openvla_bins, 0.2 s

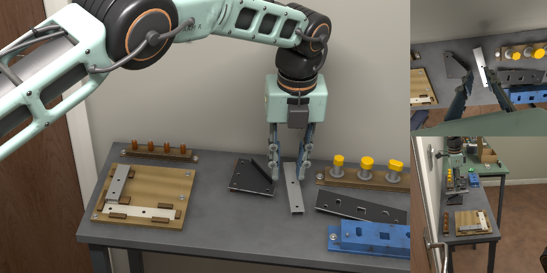R 148 55 1142, 1 77 63, 100 -1 0, 32. Camera 829, -2 -77 -64

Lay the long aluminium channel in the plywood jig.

134 131 130 128 127 127 59
